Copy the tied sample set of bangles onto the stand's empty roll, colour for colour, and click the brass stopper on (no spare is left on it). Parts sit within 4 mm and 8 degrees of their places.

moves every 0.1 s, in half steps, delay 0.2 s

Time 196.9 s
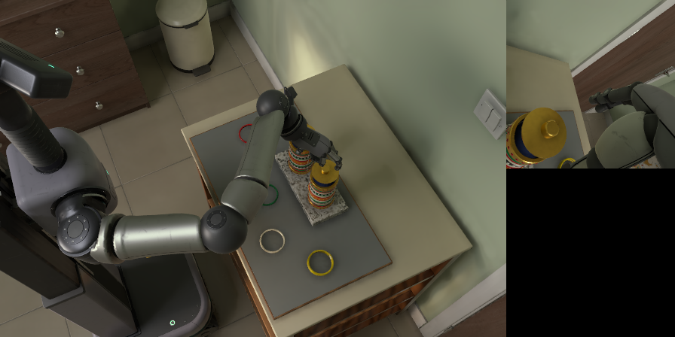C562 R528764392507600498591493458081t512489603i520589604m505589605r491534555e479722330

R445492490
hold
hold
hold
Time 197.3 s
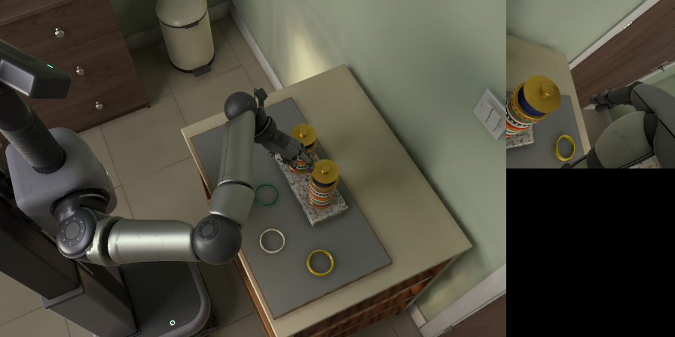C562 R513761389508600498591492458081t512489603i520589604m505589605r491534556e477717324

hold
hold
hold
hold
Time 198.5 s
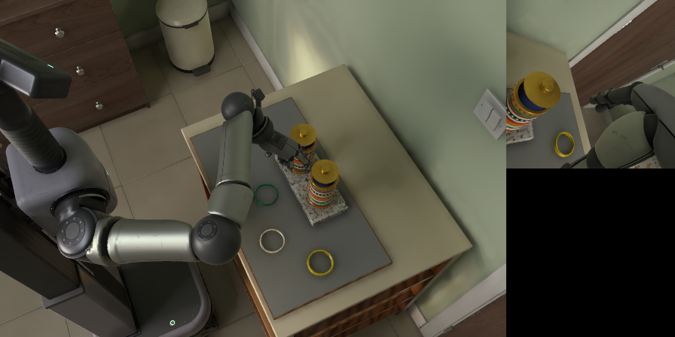C562 R512761388507600498591493458081t512489603i520589604m505589605r491534556e477716324

done
